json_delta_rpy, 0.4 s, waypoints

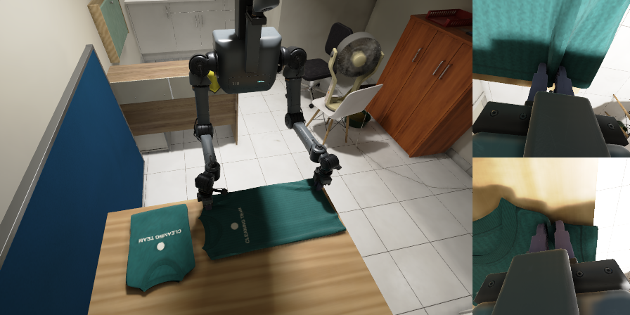R 531 -296 795, 0 0 -100, -100 -2 0, 15. L 520 314 795, 0 1 -100, -100 -1 0, 16. Base. Camera 1142 -273 1838, -65 13 -75, 18 98 1

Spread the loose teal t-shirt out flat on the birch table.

{"right": {"position": {"x": 3.6, "y": 0.0, "z": -2.0}, "rotation": {"roll": -0.6, "pitch": -0.5, "yaw": -0.1}, "grip": 0.08}, "left": {"position": {"x": 4.4, "y": -0.6, "z": -2.8}, "rotation": {"roll": -0.5, "pitch": -0.7, "yaw": -0.1}, "grip": 0.09}}
